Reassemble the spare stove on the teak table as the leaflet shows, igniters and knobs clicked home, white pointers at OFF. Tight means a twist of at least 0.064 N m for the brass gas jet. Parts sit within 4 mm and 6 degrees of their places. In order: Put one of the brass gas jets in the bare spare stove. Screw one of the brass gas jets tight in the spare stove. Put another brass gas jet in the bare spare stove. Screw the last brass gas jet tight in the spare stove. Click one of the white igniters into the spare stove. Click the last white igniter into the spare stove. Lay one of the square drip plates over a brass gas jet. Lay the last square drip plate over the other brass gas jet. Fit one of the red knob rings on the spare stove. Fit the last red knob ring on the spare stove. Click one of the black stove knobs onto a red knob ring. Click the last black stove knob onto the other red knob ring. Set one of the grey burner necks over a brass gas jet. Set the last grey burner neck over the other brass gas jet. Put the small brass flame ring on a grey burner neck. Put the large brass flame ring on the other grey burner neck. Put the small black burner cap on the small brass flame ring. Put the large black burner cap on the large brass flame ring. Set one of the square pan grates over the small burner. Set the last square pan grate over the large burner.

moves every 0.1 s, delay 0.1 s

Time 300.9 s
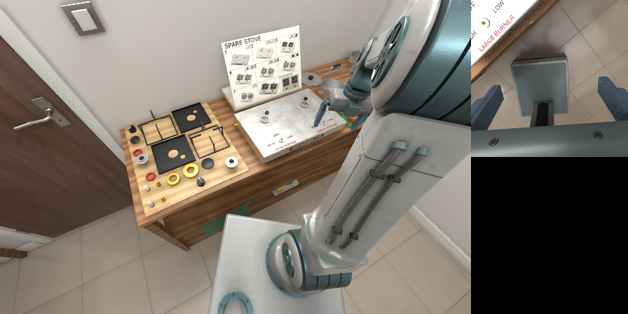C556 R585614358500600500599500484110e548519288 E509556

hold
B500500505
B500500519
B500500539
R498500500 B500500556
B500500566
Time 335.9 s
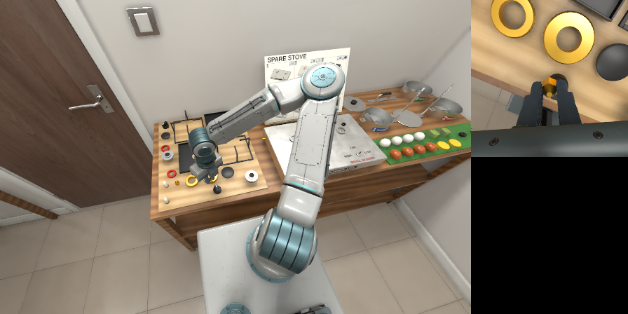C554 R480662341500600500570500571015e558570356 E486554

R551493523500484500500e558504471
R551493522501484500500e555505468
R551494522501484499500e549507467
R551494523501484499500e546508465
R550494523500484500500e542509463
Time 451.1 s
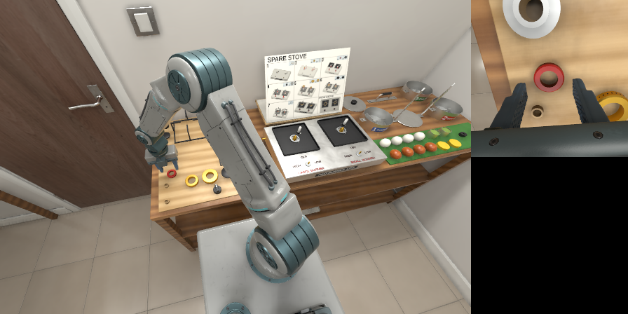C554 R431669357500600500598500521052e486547330 E486554

R500523500
R500517500
R500509500
hold
hold
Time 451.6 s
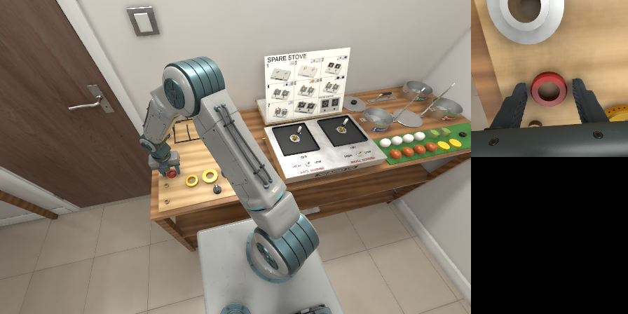C554 R431678357500600500598500521052e483552332 E486554

hold
R500499500500500500460
R500500500500500500460
R500500500500500500460
R501500500500500500490
R500500500500500500490
R500500500500500500490
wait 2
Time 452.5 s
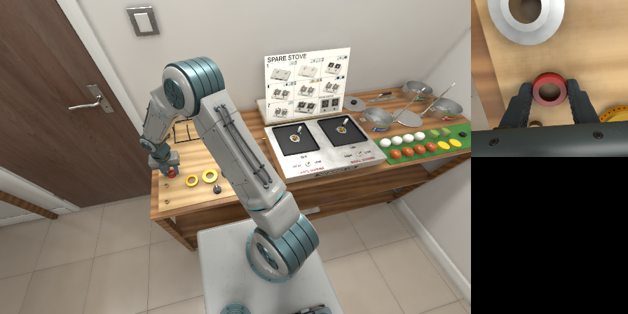C554 R431678357500600500598500521040e483552332 E486554

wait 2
R505484500
R512469501
R529468502500501500500
R544478503
R553485504500501500500
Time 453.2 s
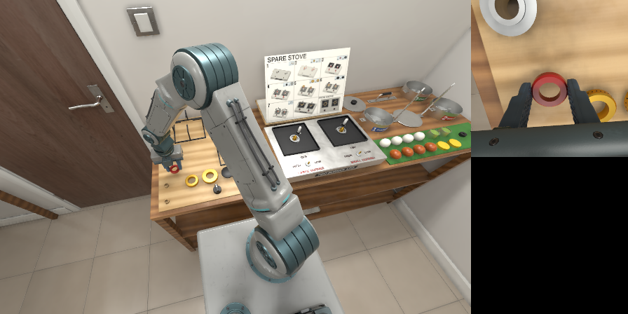C554 R439668357500600500598500521040e489545329 E486554

R555487504500501500500
R555488504500502499500
R554488505
R555488505500501500500
R555488505500501500500e537485490
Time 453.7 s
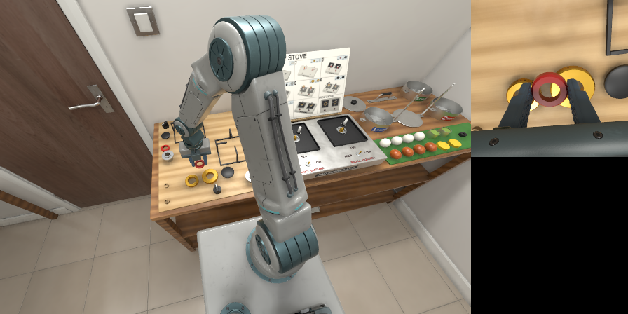C554 R468661360500600500598500519040e507534325 E486554

R555488504500502500500
R555488504
R555489504500501499500
R555490505500501499500
R555492505500502499500
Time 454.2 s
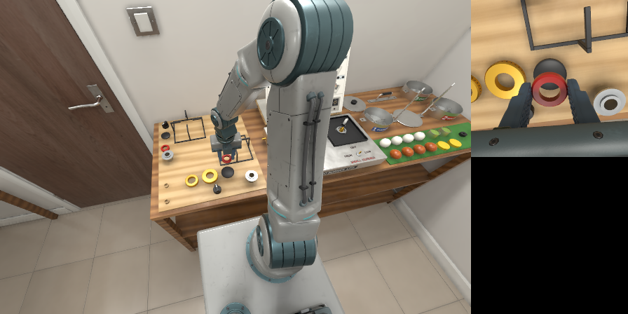C554 R496655362500600500599500516040e524527318 E486554

R556494504
R556496504500501500500
R556497504500501500500
R556498505500502500500
R556498505
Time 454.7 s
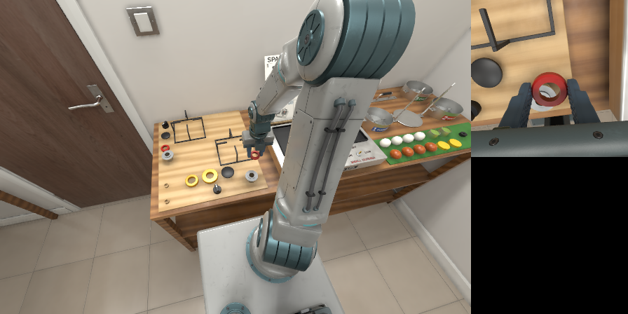C554 R526652364499600500599501514040e536524312 E486554

R556498505500501499500
R556498505500501499500
R556499504500502499500
R556498504
R556498504500502500500
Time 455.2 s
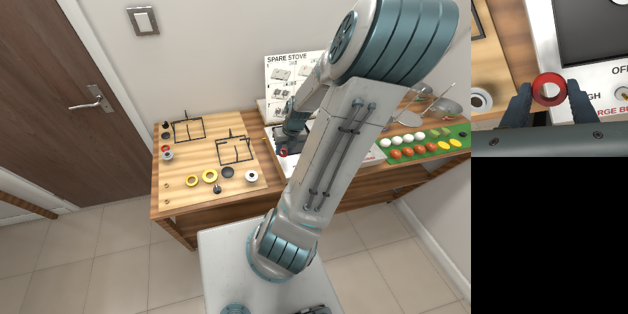C554 R555652366500600500599500511040e547525311 E486554

R556498505
R556499504e527508502
R556499504500501499500e527509502
R556500504500502499500
R555500505
